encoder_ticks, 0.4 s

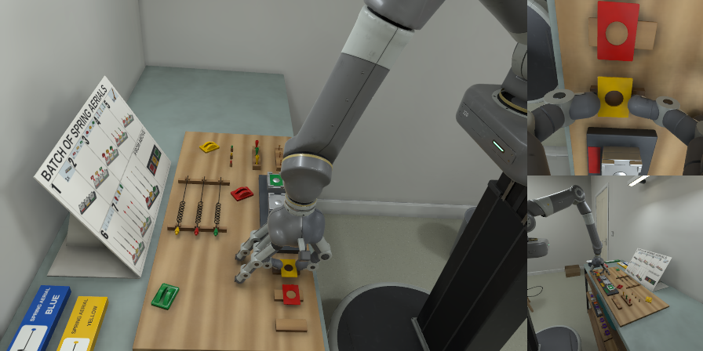R joints -21 55 -8 110 20 19 -10, 529 114 31, 0 0 -100, 100 -5 0, 26, tips 0 -27 158, 30 104 172, 0 23 160, -30 104 172. Torso joints 916. Base. Camera 686 673 708, -12 -79 -60, -99 9 8
1810,2670,1954,3301,2273,2266,1939,26,0,-27,158,30,104,172,0,23,160,-30,104,172,916,0,0,2048

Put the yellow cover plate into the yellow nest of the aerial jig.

1877,2601,1944,3345,2234,2297,1883,11,0,-22,155,30,97,175,0,15,157,-30,99,175,916,0,0,2048
